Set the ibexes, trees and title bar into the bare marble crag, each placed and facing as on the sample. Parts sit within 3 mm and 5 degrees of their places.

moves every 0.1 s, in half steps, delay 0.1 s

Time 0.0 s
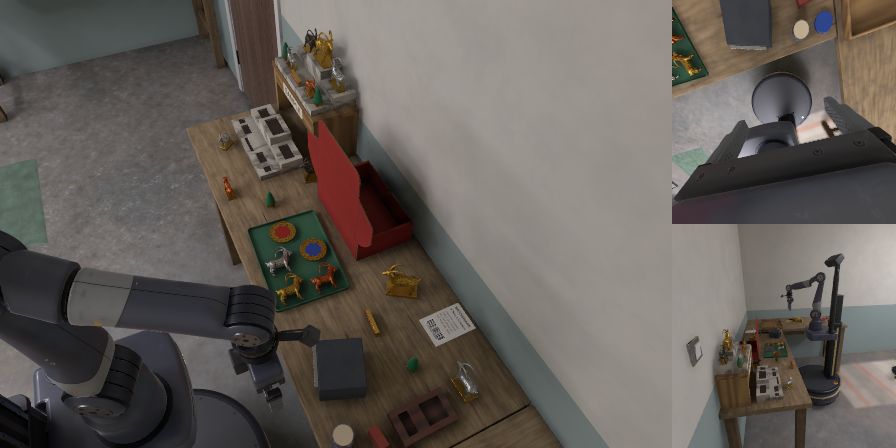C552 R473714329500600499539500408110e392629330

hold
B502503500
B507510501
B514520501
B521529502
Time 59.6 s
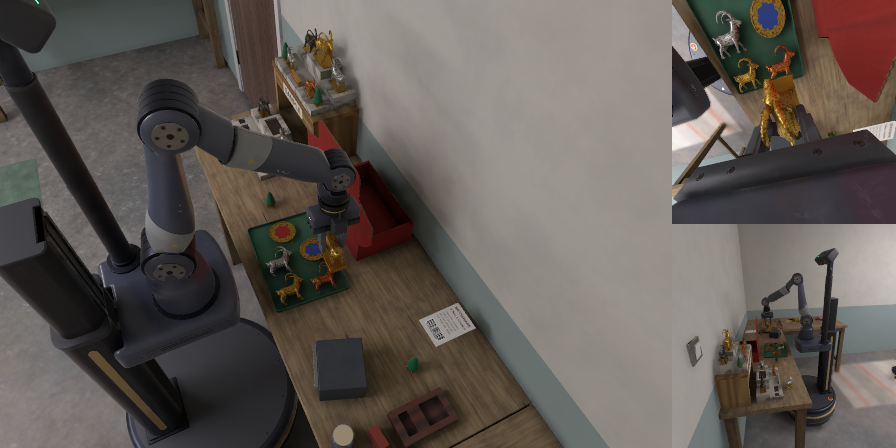C552 R498737419497599488597506525036e430631407

R432494580501564503500
R436496585501564503500
R442496586499562502500
R445496589499562502500
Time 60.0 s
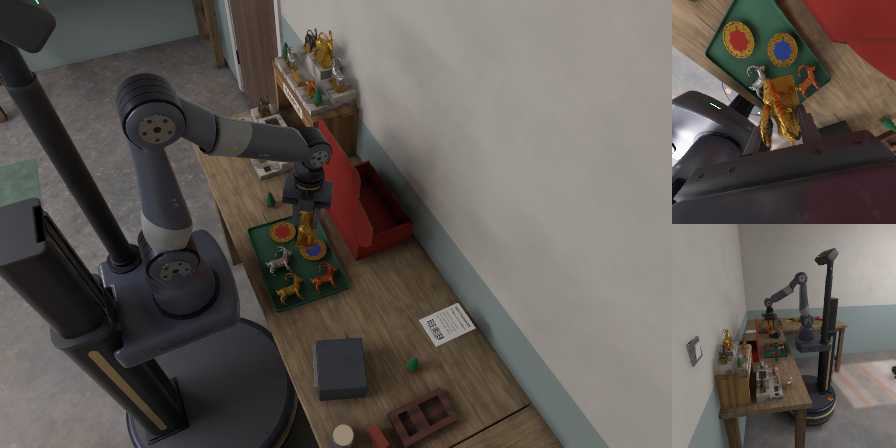C552 R483736436491599491597507478036e426630409

R449496593502562501500
R454498597502564501500
R458498599502564501500
R459496600501562503500
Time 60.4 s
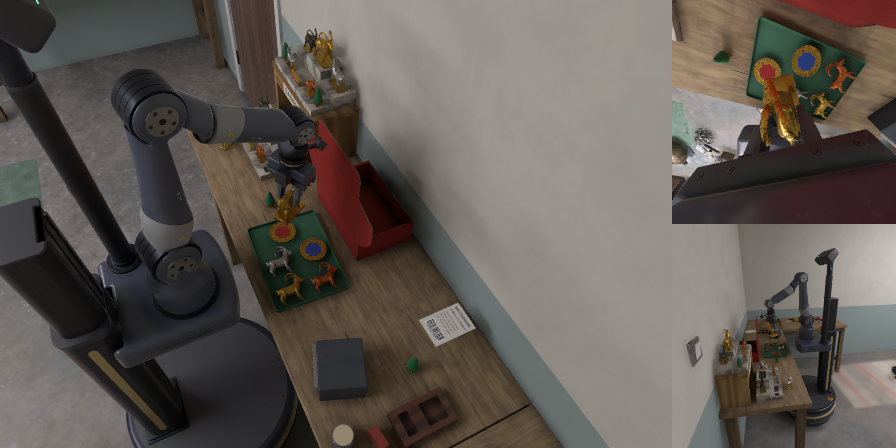C552 R472736456487599495577507436036e426631414

R463496598502562504500
R467496600503564502500
R470496602502562501500
R472496603502562501500
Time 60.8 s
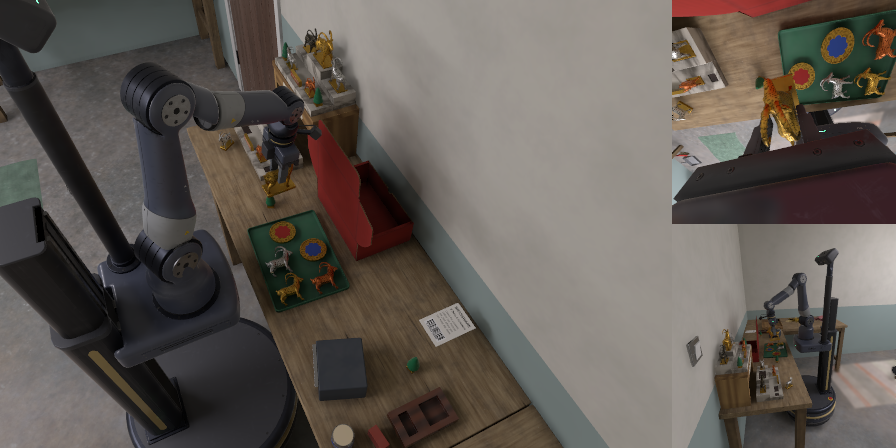C552 R466736475486599502545508411036e428632419

R474496602502562501500
R477494602502562501500
R481494604502564501500
R482496602502562501500
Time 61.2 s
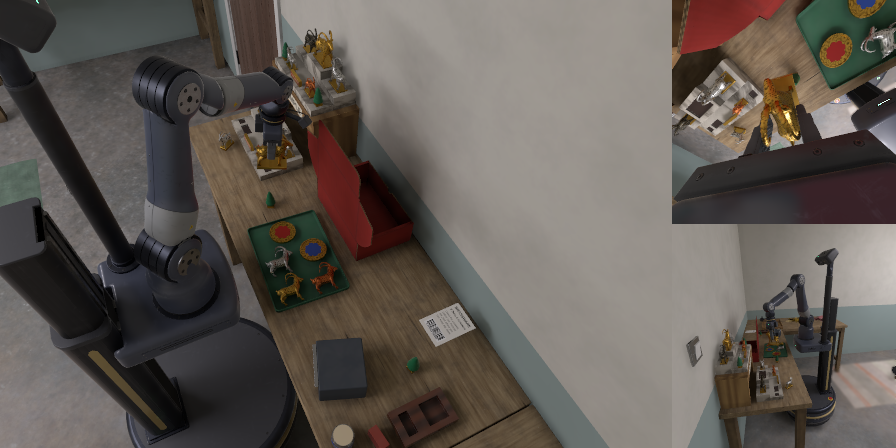C552 R459736500488599509494508401036e430636432

R483496603503562502500
R486494603503562502500
R488494604502562501500
R489496605503564499500
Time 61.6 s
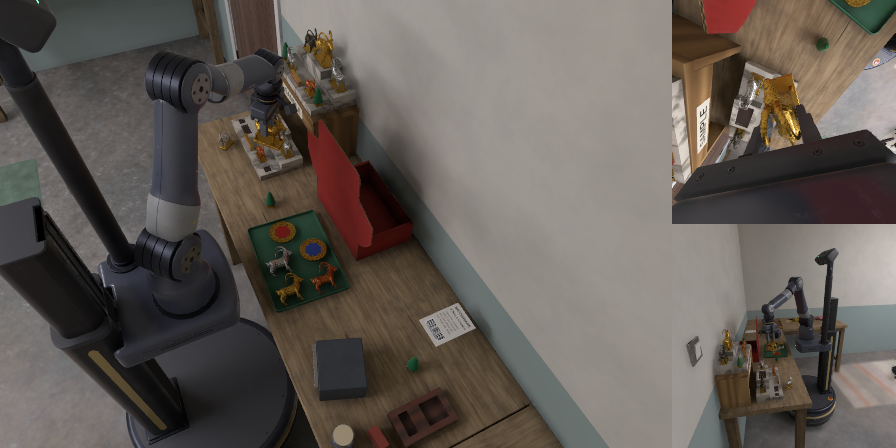C552 R456736523493599514449509415036e430642445

R491500606503560499500
R492502612503556499500
R496514609503546499500
R499530597503536499500
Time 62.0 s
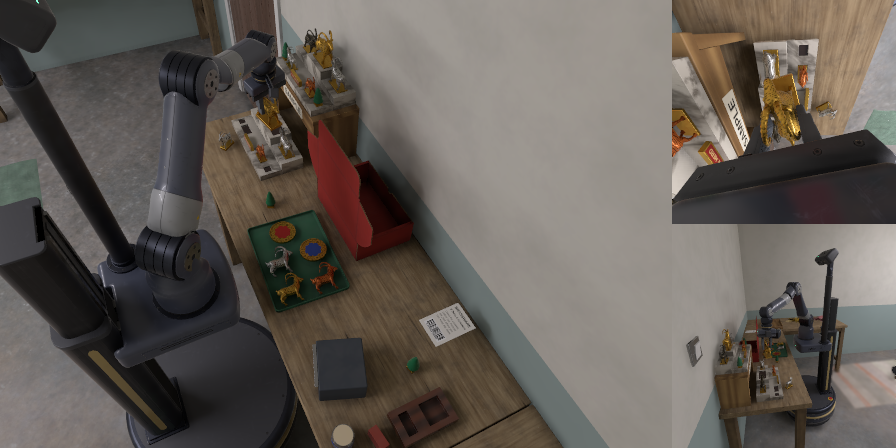C552 R454737546500599517418510444036e431654461

R501554569502522501500
R501572539502512501500
R501568513
R500550500
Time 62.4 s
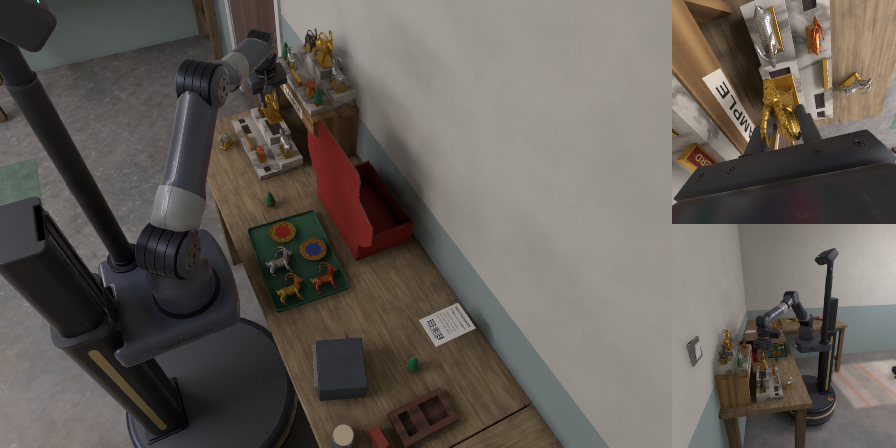C552 R455749559503598517410510457036e432664471

R499524497
hold
hold
hold
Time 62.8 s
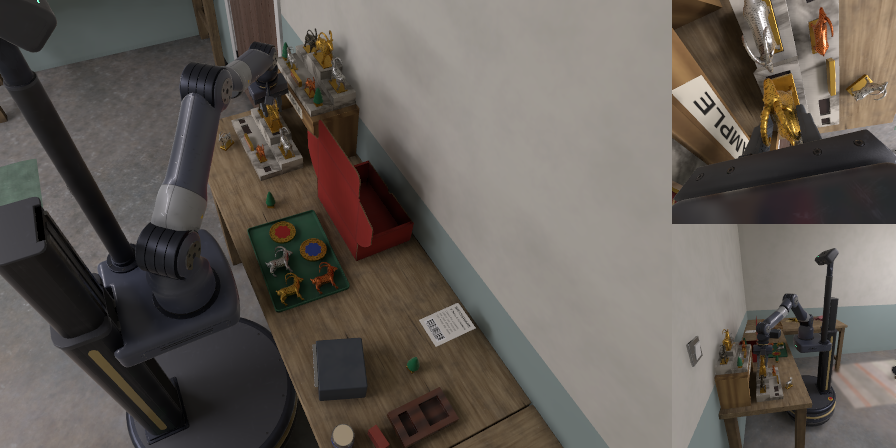C552 R455756560503598517410510457036e432667473

hold
hold
R500494496
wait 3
R501496498499502497500
R502498501
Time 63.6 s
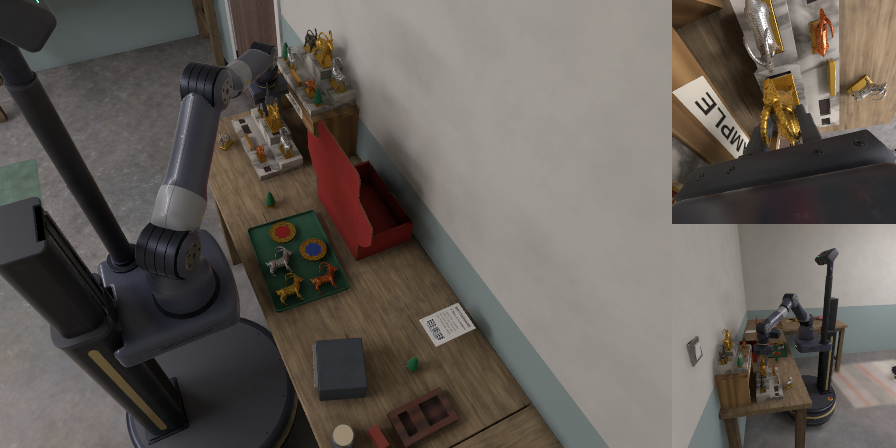C552 R455756560503598517410510458036e432667473

R502498501501500498500
R501498498
R499500497
R499504497
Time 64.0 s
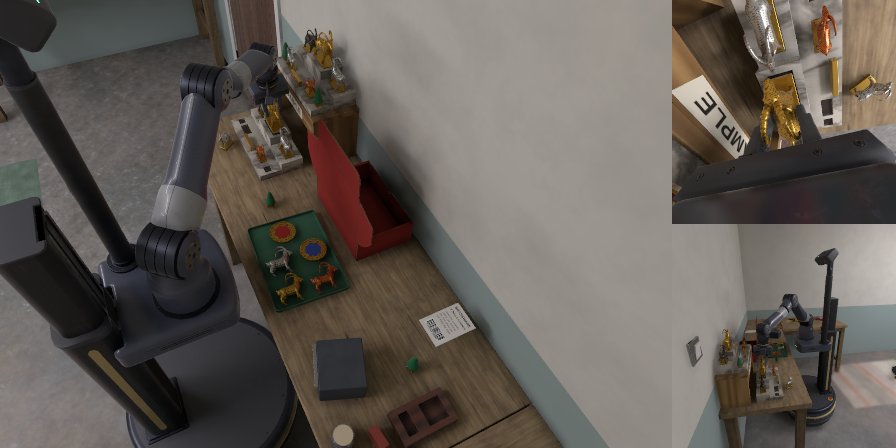C552 R456757560504598518410511458036e432667473

R498504496
R497500493
R500496493498500503500
R503496495495500508500
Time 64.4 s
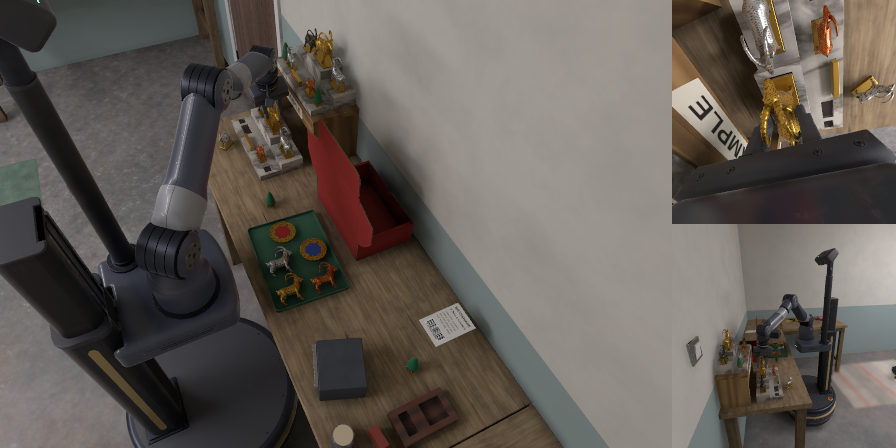C552 R455759560504598517410511458036e433668473

R504500498493500507500
R500504500492500502500
R499504502493500500500
R499504502494500498500
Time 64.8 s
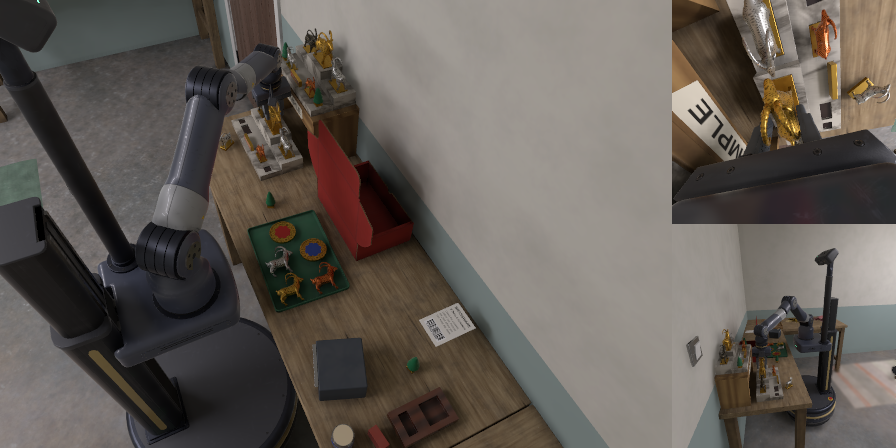C552 R456760560500599512410506458036e434671475

hold
hold
R499498497
hold
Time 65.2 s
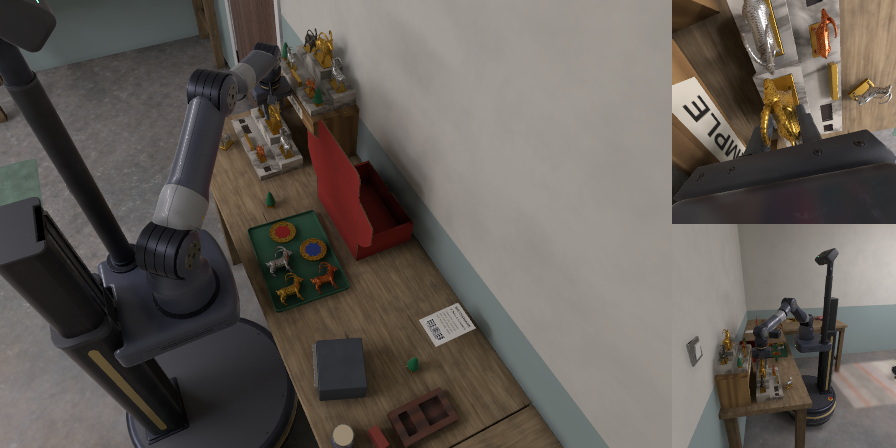C552 R456760560501600509410505457036e434674477

R499494497
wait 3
R499498497500500500515
hold
hold
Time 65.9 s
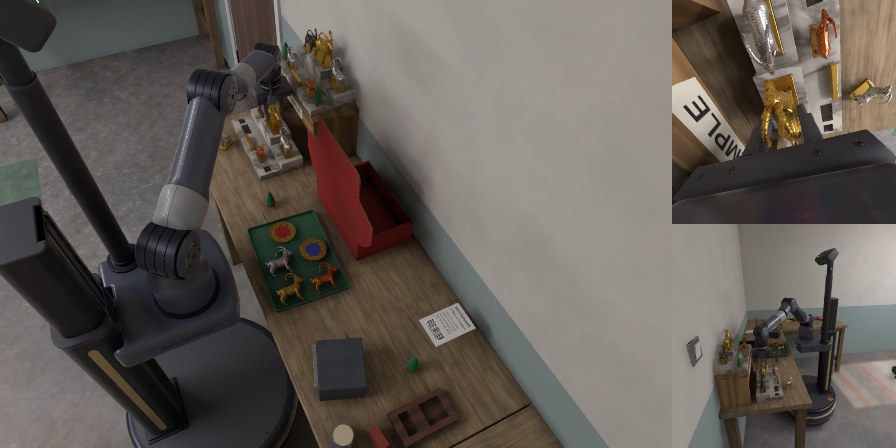C552 R456760560501600510410505457047e434674477

hold
R499498497
R499480497
R497456498
R495426497
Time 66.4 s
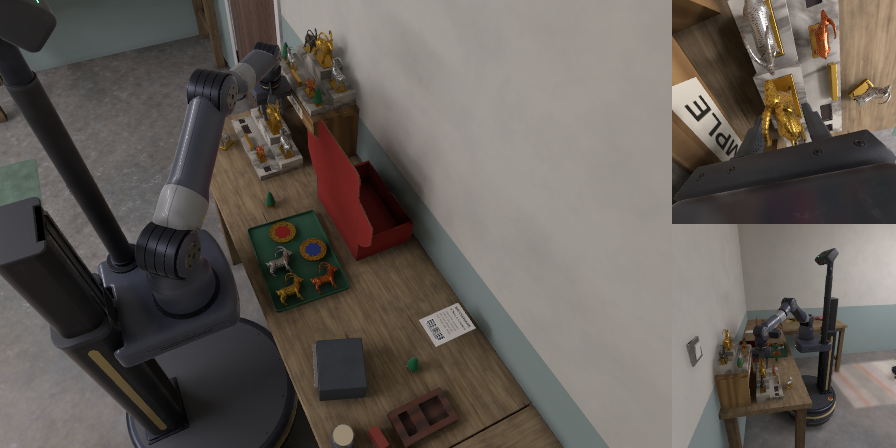C552 R456758560501600509410505457051e434672476

R494406494500500500492
R499412476
R504438453
R512466422500498500500
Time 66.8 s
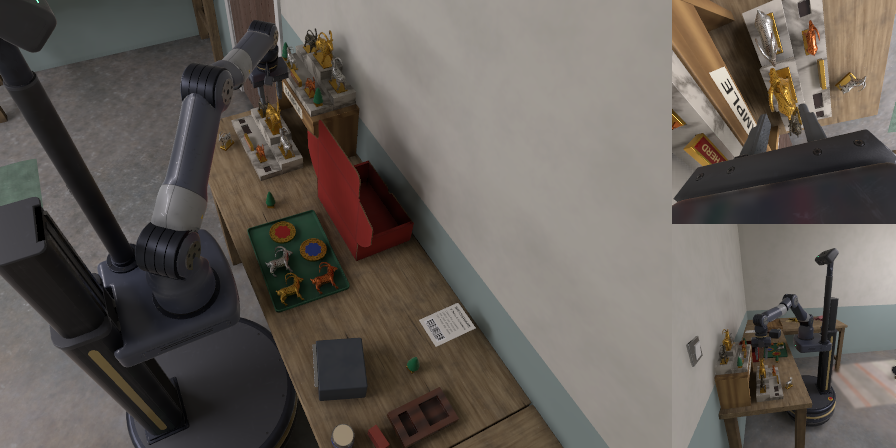C552 R455740557501600510410505457043e432663470

R519488396500496500500
R524502382500492500500
R524508378498490499500
R527514377497488501500
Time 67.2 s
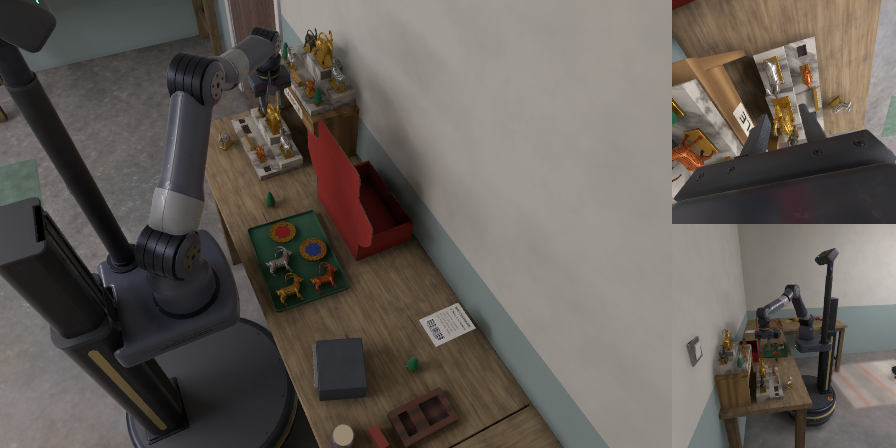C552 R460738535500599510412505454043e432647452

R530518376497488501500
R532518380497488501500
R532518380497486498500
R535520380497486498500
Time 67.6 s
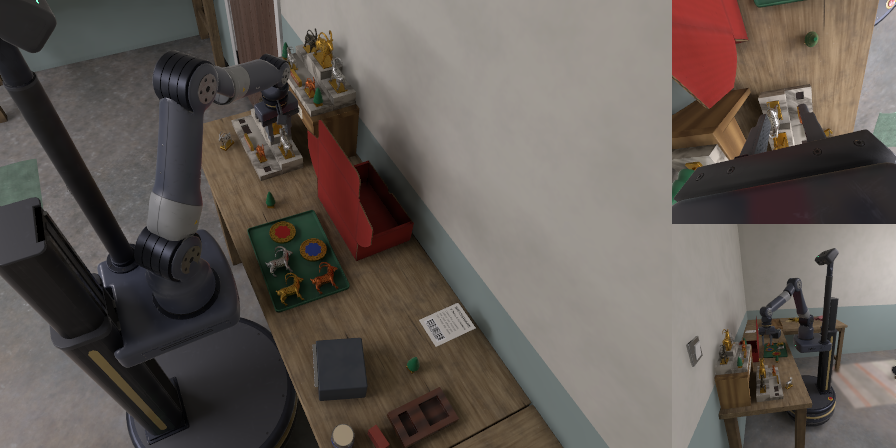C552 R465741512499600509416504447043e433640441

R534518384497488501500
R539520385497488501500
R541520384498488499500
R543520385497488498500
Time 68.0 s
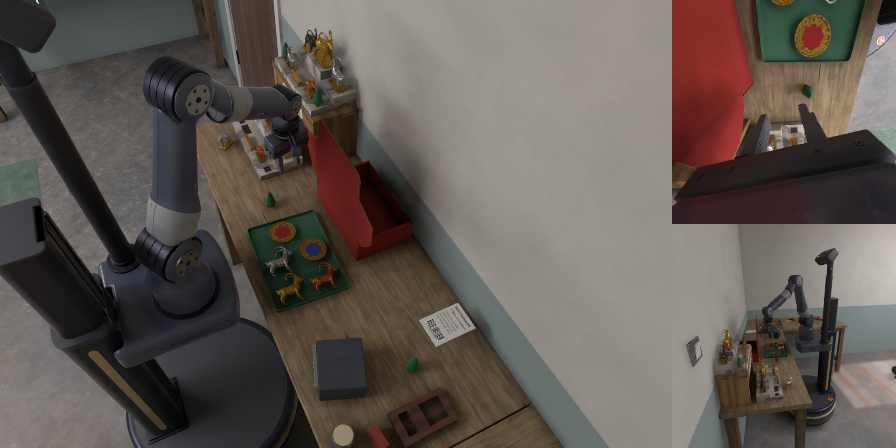C552 R474747483499600507422504437043e433635426

R544520383496486500500
R546520387496486500500
R549518387498488499500
R553518389498488499500
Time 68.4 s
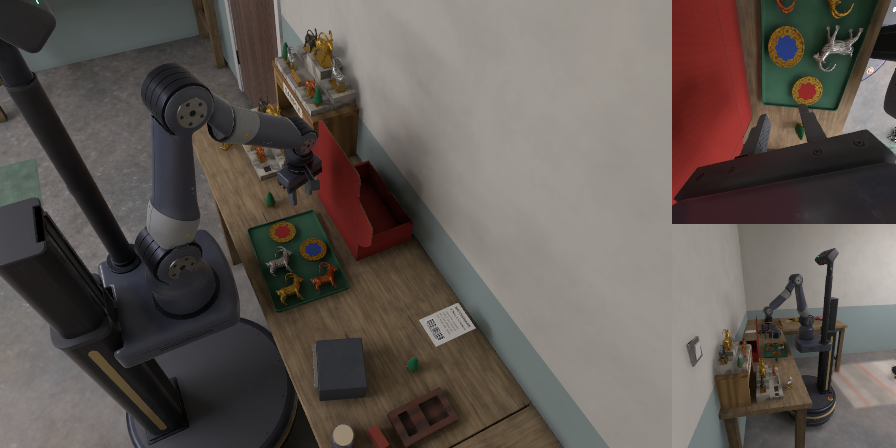C552 R484751458498600505429503430043e436634417

R554518390497486498500
R556520391497486498500
R559518390497488498500
R562518392497488498500
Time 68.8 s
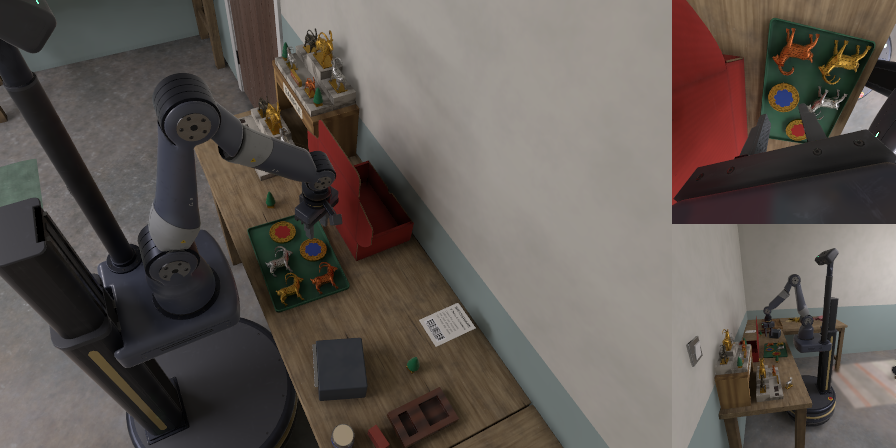C552 R496755434498600505436502423043e443635411

R564518394497486498500
R567518393497486498500
R570518395497488498500
R570518398496488500500
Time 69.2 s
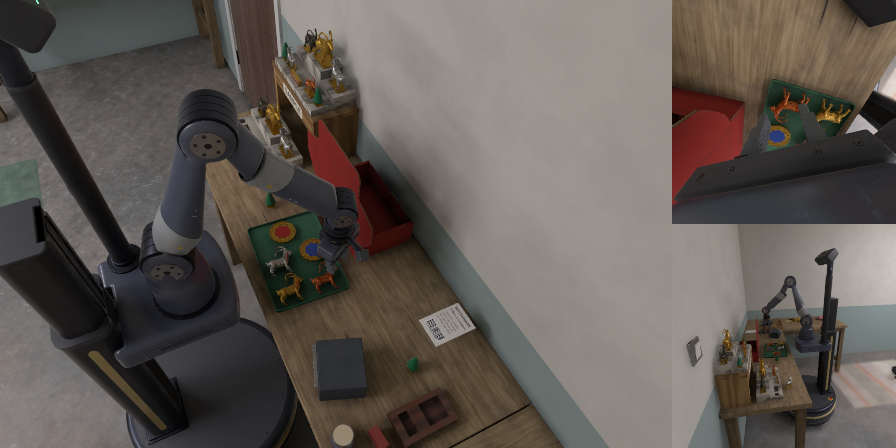C552 R509759411499600503444502417043e454639404

R572516399496486500500
R576516401497486498500
R579516403497488498500
R581516404497490498500
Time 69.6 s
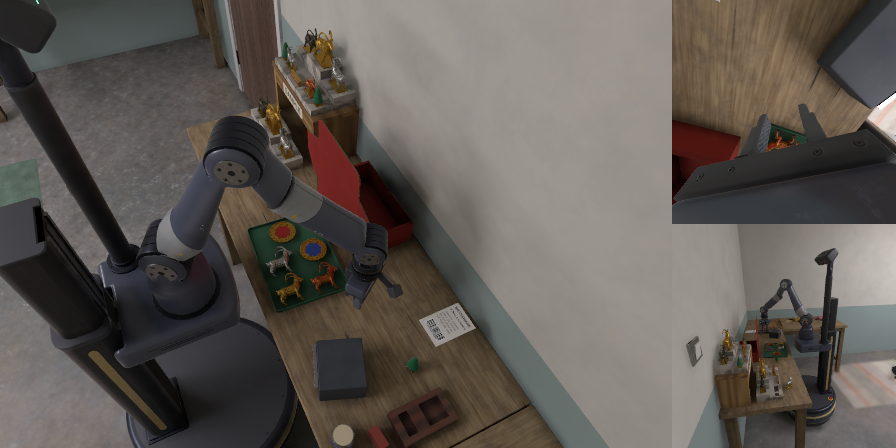C552 R523763392499600502452501412043e463644397

R582516405498490499500
R581514412498492499500
R578514419499494497500
R564512437
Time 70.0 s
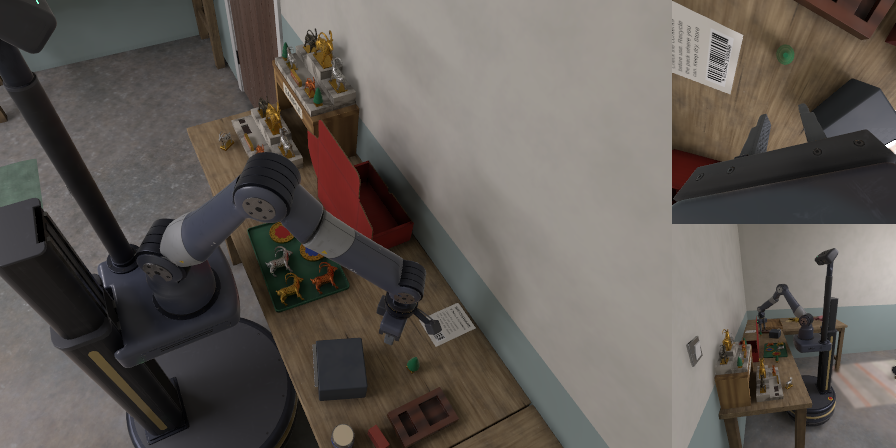C552 R542767370499600501459500409043e478659384

R546510458
R526506479498500499500
R510502492
hold
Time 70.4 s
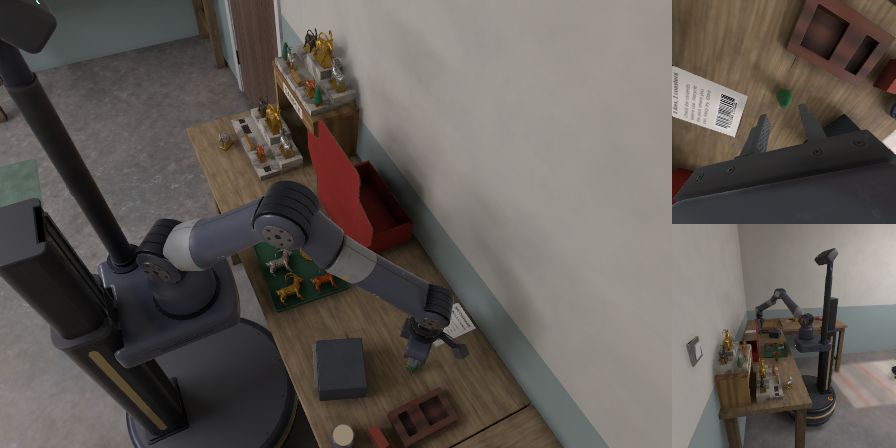C552 R551769361500600500460500408043e482665381

hold
hold
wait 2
R498498503
hold
